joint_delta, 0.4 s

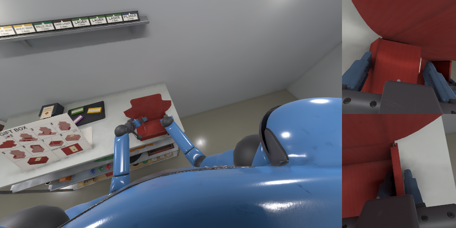R joints -18 1 91 -17 -63 19, 544 -122 26, 54 -10 -84, 2 -99 12, 22. L joints -9 -2 104 18 -63 15, 545 83 100, 58 -36 -73, 0 -90 44, 94. Torso joints 814. Base. Head -17 58. Camera 94 -20 846, 51 -16 -85, -29 -96 0

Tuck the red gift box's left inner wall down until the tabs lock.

R498497485487525514499 L535501489581505470500 B500500500
